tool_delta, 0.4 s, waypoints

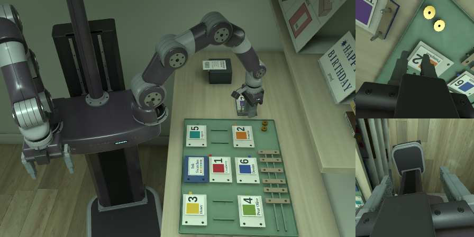R -382 813 655, 0 100 0, -98 0 -18, 94. L 274 1031 1125, 0 100 0, 35 0 -94, 28. Base. Camera 1122, -2 69 73, 100 3 0

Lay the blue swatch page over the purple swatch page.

R500500500500500500500 L442608500500498436500 B500500500
